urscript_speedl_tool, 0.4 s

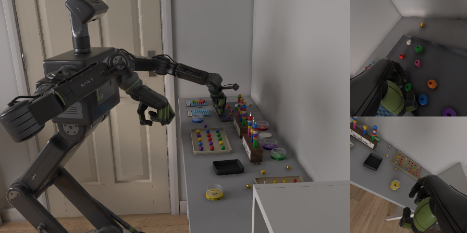R -71 421 1095, 0 100 1, 100 0 -9, 13, tips 17 27 106, 18 67 107, 7 44 74, -10 40 66, -21 39 60. L 211 659 1867, 0 100 -1, -32 -1 -95, 11, tips 18 -29 107, 18 -65 108, 7 -44 74, -10 -40 66, -22 -39 59. Base. Camera 660, -1 34 94, 100 4 0

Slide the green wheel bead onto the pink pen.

speedl(in_tool([0.000, 0.000, 0.000, 0.00, 0.00, 0.00]), a=5) # right
rq_move(220) # right
set_thumb([0.000, 0.000, 0.000]) # right
set_index([0.000, 0.000, 0.000]) # right
set_middle([0.000, 0.000, 0.000]) # right
set_ring([0.000, 0.000, 0.000]) # right
set_little([0.000, 0.000, 0.000]) # right
speedl(in_tool([0.000, 0.000, 0.000, 0.00, 0.00, 0.00]), a=5) # left
rq_move(246) # left
set_thumb([0.000, -0.012, 0.000]) # left
set_index([0.000, 0.016, 0.000]) # left
set_middle([0.000, 0.000, 0.000]) # left
set_ring([0.000, 0.000, 0.000]) # left
set_little([0.000, 0.000, 0.000]) # left
set_base([0.000, 0.000, 0.000])
